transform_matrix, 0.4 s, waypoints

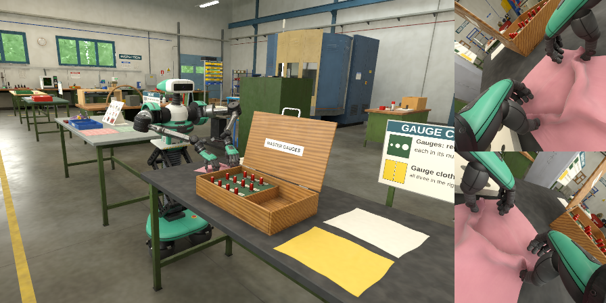R 608 -71 18, 7 5 -100, 89 45 8, 45, tips 14 15 124, 21 76 125, 4 76 126, -12 76 122, -27 79 110. L 594 86 18, 8 -3 -100, -95 28 -9, 45, tips 13 -16 125, 21 -76 125, 4 -76 125, -12 -76 122, -27 -79 109. Base. Camera 1952 -1082 573, -74 62 -25, 64 77 3
right matrix: -0.453 0.889 0.068 0.608 0.891 0.451 0.050 -0.071 0.013 0.083 -0.996 0.018; gripper: 0.045; thumb: 0.014 0.015 0.124; index: 0.021 0.076 0.125; middle: 0.004 0.076 0.126; ring: -0.012 0.076 0.122; little: -0.027 0.079 0.110
left matrix: -0.286 -0.954 0.085 0.594 -0.958 0.285 -0.027 0.086 0.002 -0.089 -0.996 0.018; gripper: 0.045; thumb: 0.013 -0.016 0.125; index: 0.021 -0.076 0.125; middle: 0.004 -0.076 0.125; ring: -0.012 -0.076 0.122; little: -0.027 -0.079 0.109
base: 0.000 0.000 0.000

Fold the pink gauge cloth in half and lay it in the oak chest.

right matrix: -0.457 0.887 0.074 0.610 0.890 0.454 0.049 -0.072 0.009 0.088 -0.996 0.015; gripper: 0.035; thumb: 0.015 0.018 0.125; index: 0.021 0.068 0.125; middle: 0.004 0.065 0.126; ring: -0.012 0.066 0.122; little: -0.027 0.075 0.110
left matrix: -0.287 -0.954 0.089 0.597 -0.958 0.285 -0.028 0.086 0.001 -0.093 -0.996 0.015; gripper: 0.023; thumb: 0.015 -0.018 0.125; index: 0.021 -0.067 0.125; middle: 0.004 -0.067 0.125; ring: -0.012 -0.066 0.122; little: -0.028 -0.072 0.109
